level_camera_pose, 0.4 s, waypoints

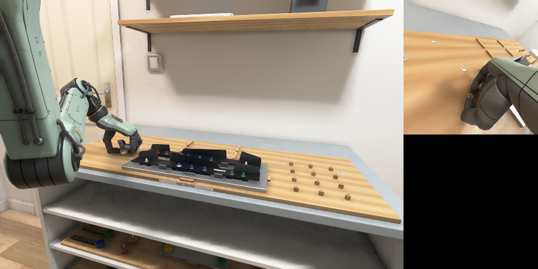R -277 301 787, -4 99 11, 95 0 31, 12, tips 22 34 129, 23 78 131, 8 52 89, -13 49 80. Base. Camera 312, 1 27 96, 100 -3 0
R431575447496599511595500531012t500500500i500500500m500500500r500500500 B500500500

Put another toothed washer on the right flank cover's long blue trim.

R431576447496599511595500531006t500505500i501495500
